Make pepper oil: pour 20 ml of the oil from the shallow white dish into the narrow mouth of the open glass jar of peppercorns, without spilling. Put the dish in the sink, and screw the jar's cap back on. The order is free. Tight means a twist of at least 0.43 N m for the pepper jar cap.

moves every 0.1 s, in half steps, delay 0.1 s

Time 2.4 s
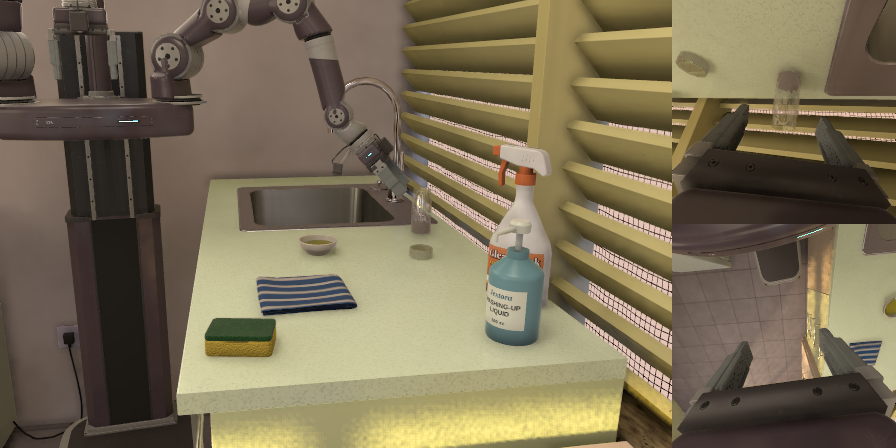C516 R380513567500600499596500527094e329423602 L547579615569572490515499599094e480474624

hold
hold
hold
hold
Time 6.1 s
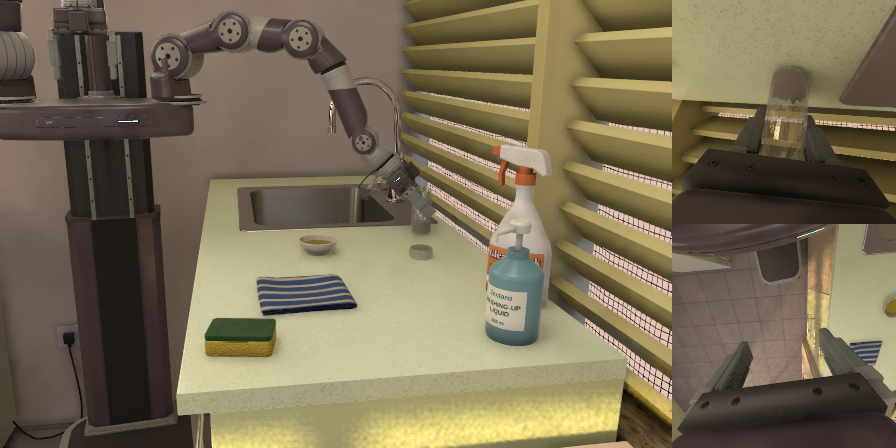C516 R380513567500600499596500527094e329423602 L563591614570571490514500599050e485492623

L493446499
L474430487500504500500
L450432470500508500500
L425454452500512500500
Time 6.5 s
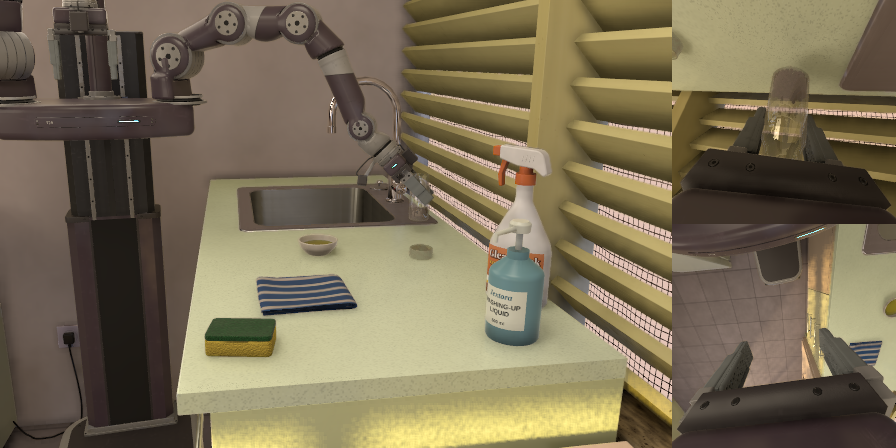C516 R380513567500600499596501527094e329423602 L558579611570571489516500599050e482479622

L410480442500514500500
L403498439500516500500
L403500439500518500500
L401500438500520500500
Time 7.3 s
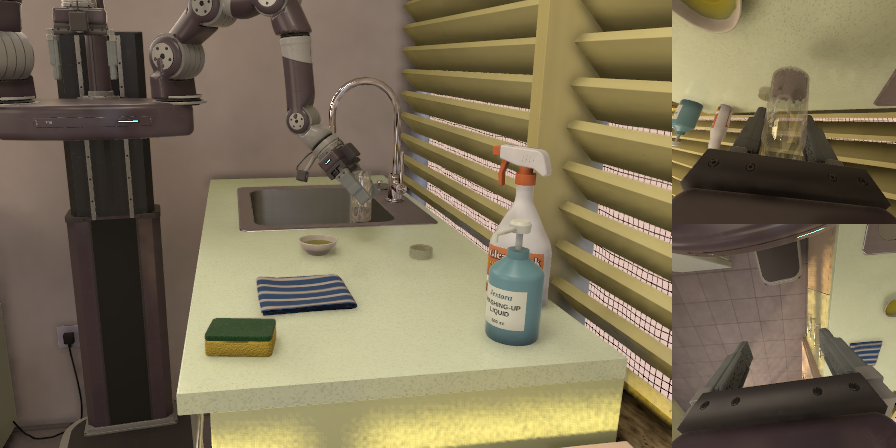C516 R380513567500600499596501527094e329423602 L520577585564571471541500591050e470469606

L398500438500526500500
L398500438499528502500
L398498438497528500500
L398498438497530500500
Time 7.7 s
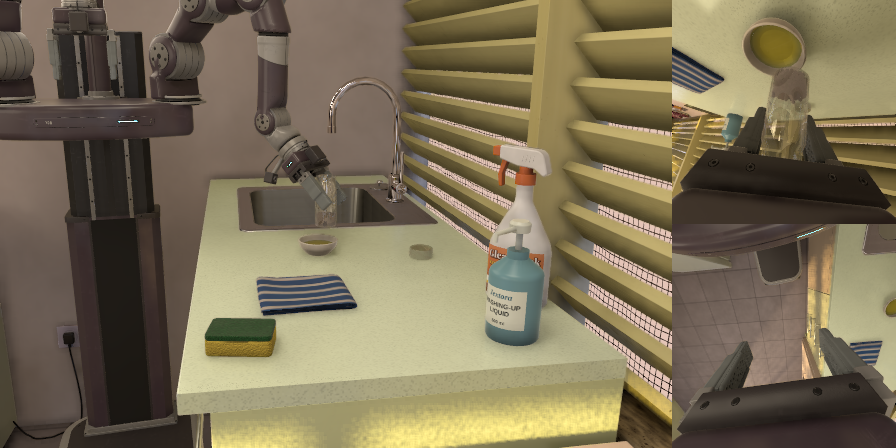C516 R380513567500600499596501527094e329423602 L500578571558571460557500582050e462468596

L397498437500532500500
L397500437500532500500
L398500438500532500500
L401504441499532502500
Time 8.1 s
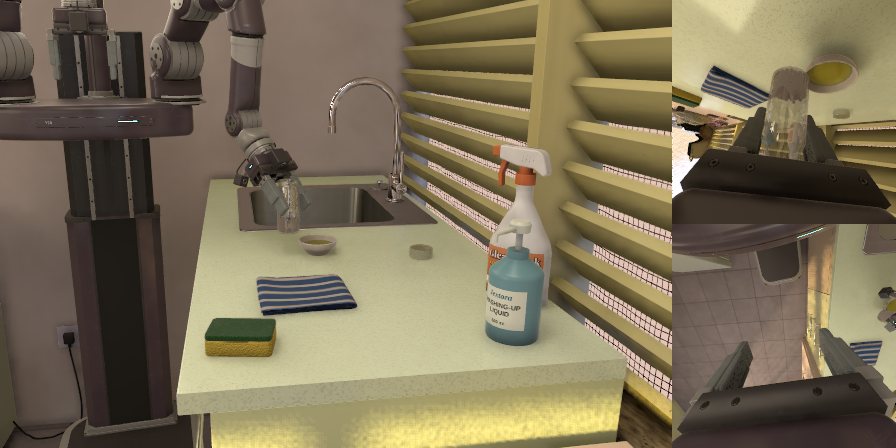C516 R380513567500600499596501527094e329423602 L480578558549571449573499568050e452468586

L409512447499530502500
L434528464499522502500
L461542481500512500500
L482550493
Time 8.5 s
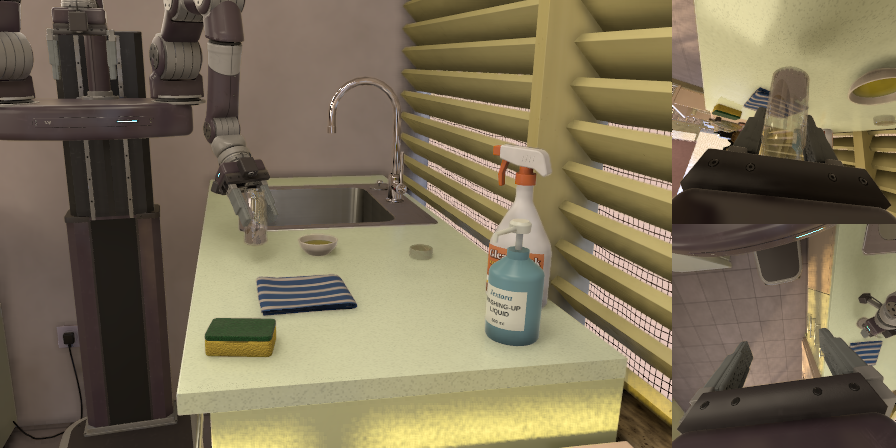C516 R380513567500600499596500527094e329423602 L467583549540571442583500556050e445474579

L494548501
L497528503
hold
hold
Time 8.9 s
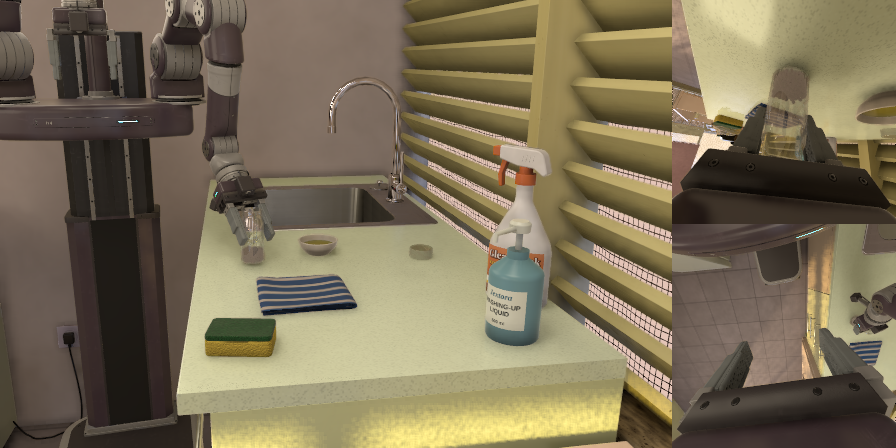C516 R380513567500600499596500527094e329423602 L466590549540571442583500556050e446481577

hold
hold
L499498502
L499502502
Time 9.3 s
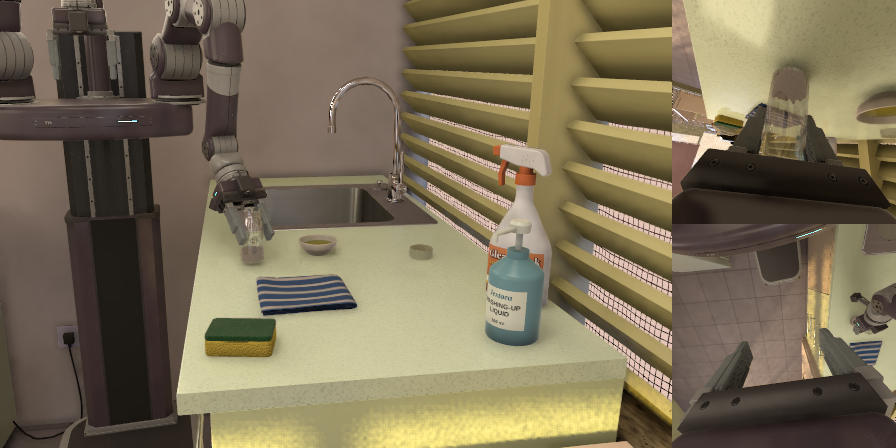C516 R380513567500600500596500527094e329423602 L466590549540571442583500556050e446481577

L499506502
L499508502
L497510503
L497496503
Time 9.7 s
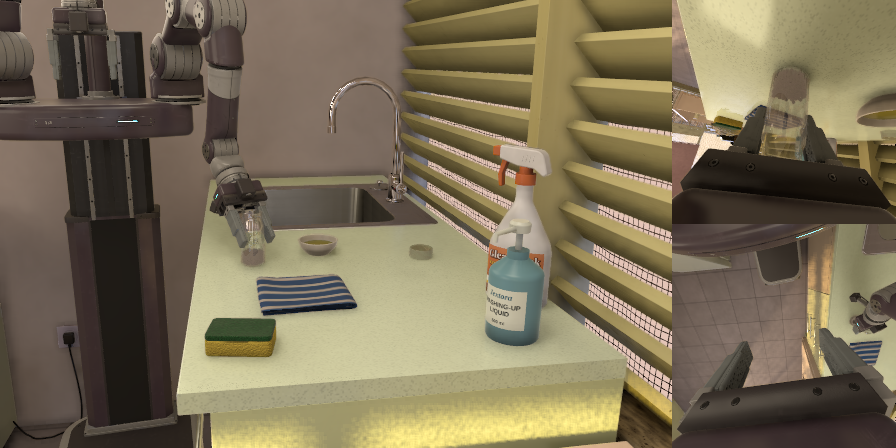C516 R380513567500600499596500527094e329423602 L466592549540571441583499556050e446483576

L497496503
hold
hold
hold
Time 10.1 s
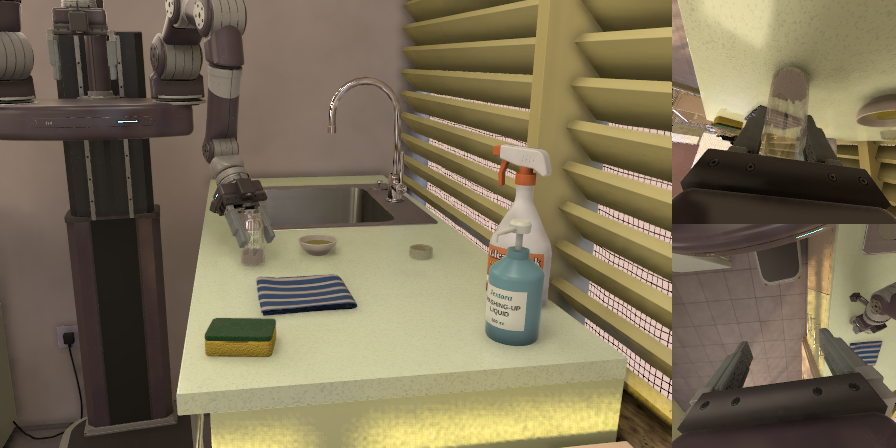C516 R380513567500600500596500527094e329423602 L466592549540571442583500556050e446482577

hold
L496498502500500500540
L497498500500500500540
L499498502500500500539
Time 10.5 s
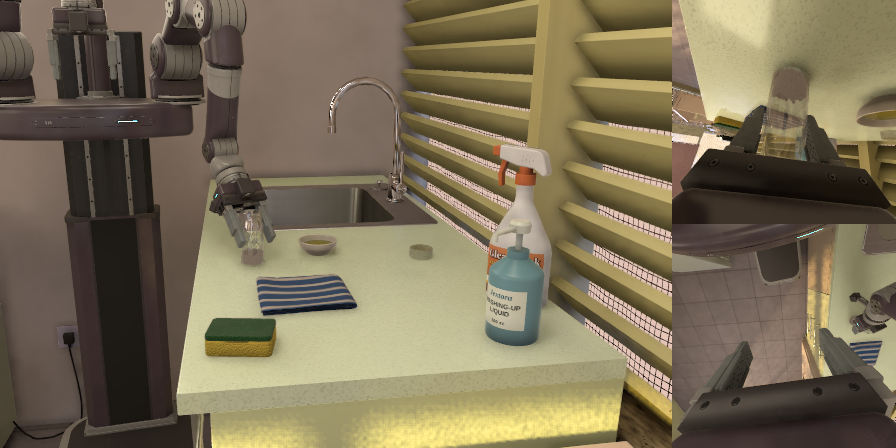C516 R380513567500600499596500527094e329423602 L466591549540571442583500556086e446482576

hold
L497496503
L498478499503500503500
L500454497506500505500
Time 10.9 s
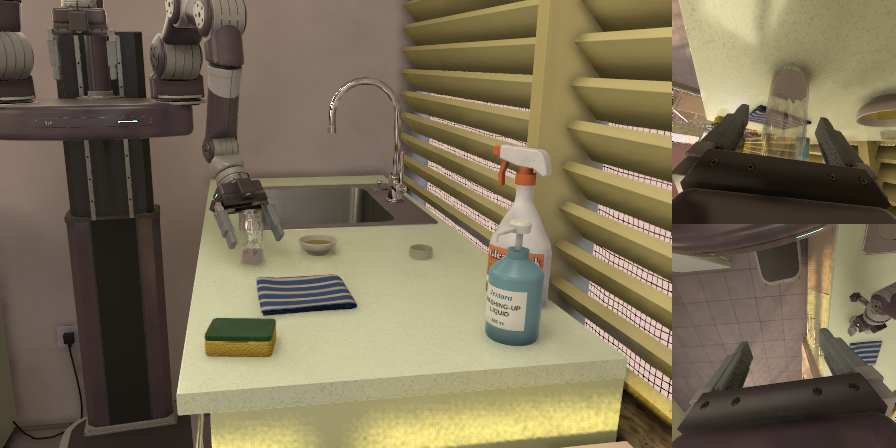C516 R380513567500600500596500527094e329423602 L466590549539572442583500556094e446480577

L503428497512500507500
L507412498515498510500
L519424508520494514500
L535448521525488517500
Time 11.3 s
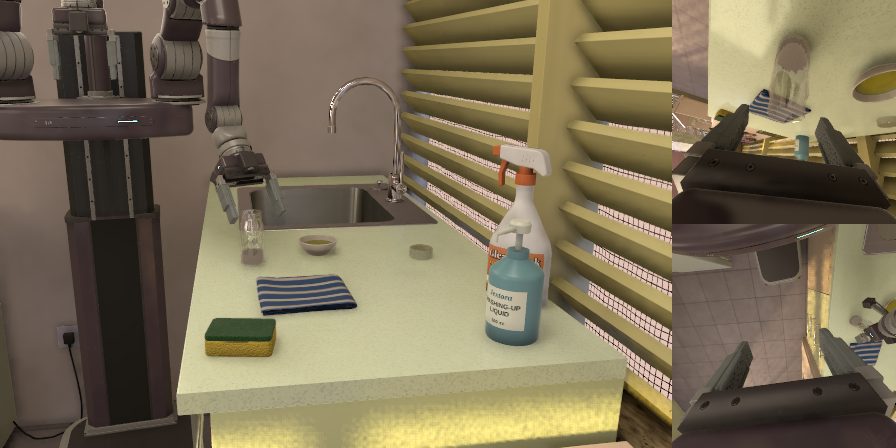C516 R380513567500600500596500527094e329423602 L468575549534580451582500557094e443461584

L544474531528484520500
L549494538526484519500
L550504540525482520500
L550504540525482520500
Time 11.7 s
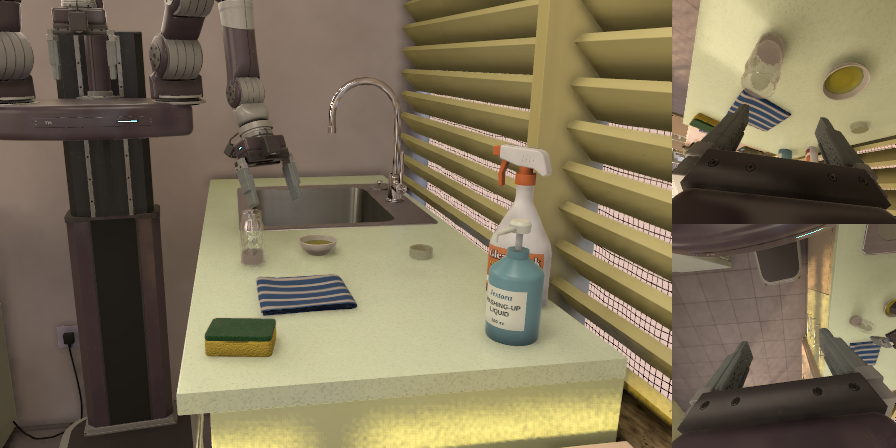C516 R380513567500600500596500527094e329423602 L478573556526592470575500566094e448455589

L550502540524482522500
L547504541524482522500
L549504545522482523500
L549508545521484522500
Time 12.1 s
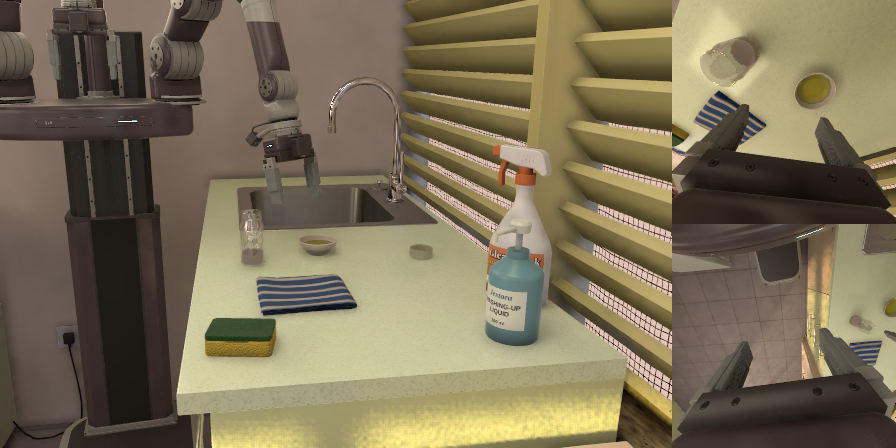C516 R380513567500600499596500527094e329423602 L488574564513598488566500575094e456457592

L544526538519486521500
L538546533518486520500
L522556520511492512500
L506554508
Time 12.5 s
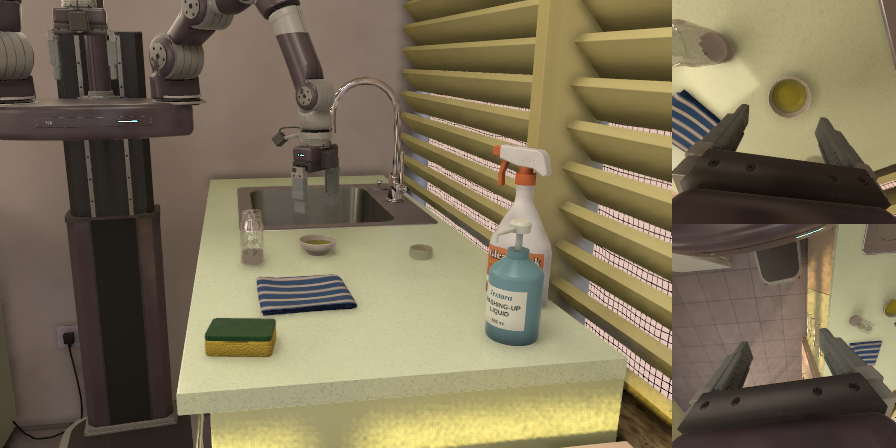C516 R380513567500600499596500527094e329423602 L496583571499600500559500581094e465467593

L496534502
hold
L496498502
hold
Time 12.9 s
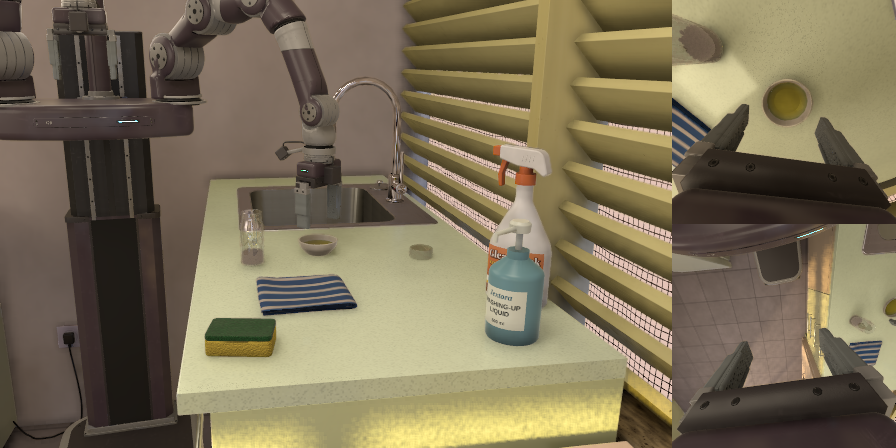C516 R380513567500600499596500527094e329423602 L496587571500600500559500581094e466471592

hold
hold
hold
L497498500
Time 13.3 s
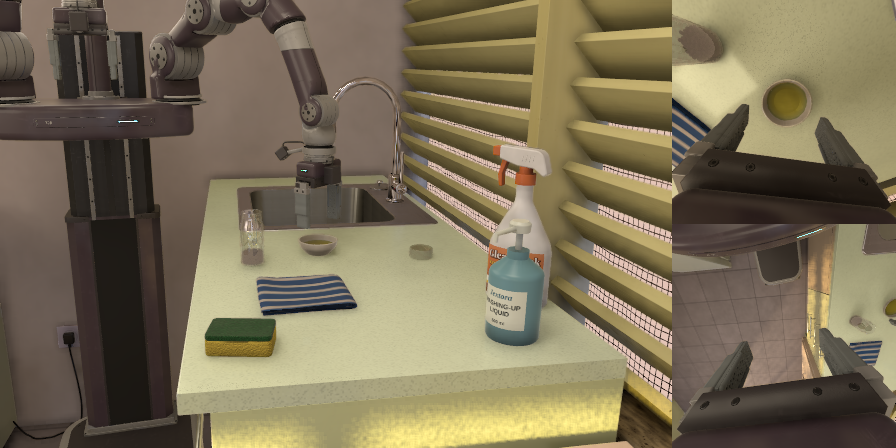C516 R380513567500600500596500527094e329423602 L496587571500600500559500581094e466471592

hold
L499498502
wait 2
L497518507500498500500
L497538513500496500500
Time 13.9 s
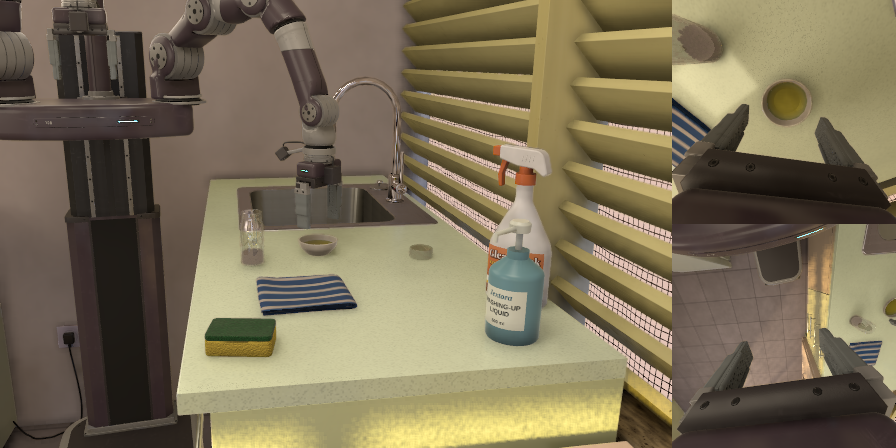C516 R380513567500600499596500527094e329423602 L497588571500600500559500581094e467472592

L497550513
L497552510
L496550505
L497542503
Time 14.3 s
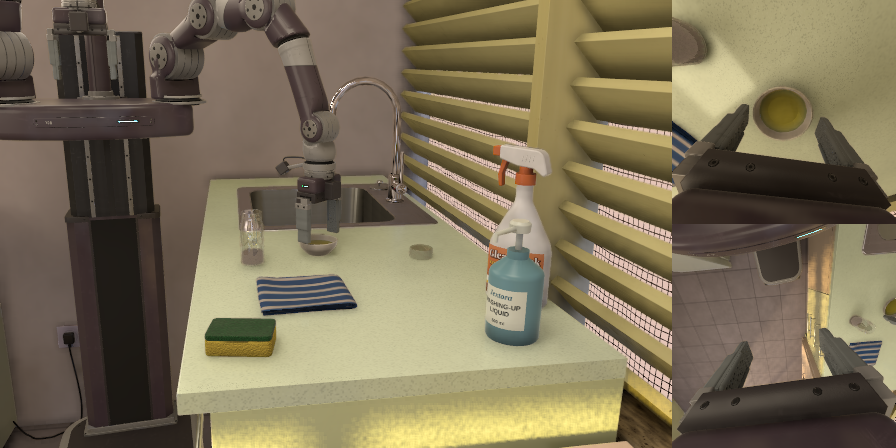C516 R380513567500600499596500527094e329423602 L496599573500600500558500582094e470481591

L497524500
L499506502
hold
L497498503500500500486
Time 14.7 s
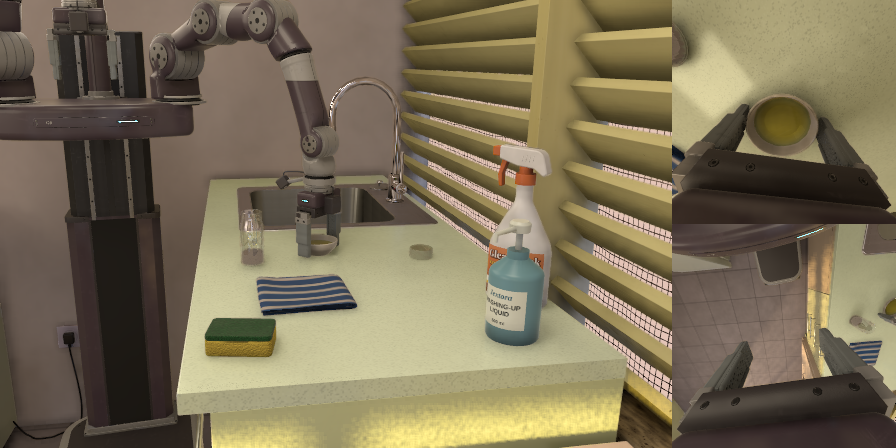C516 R380513567500600499596500527094e329423602 L496603573500600500558500582094e470484590

hold
L497498500
hold
L497498500500500500496
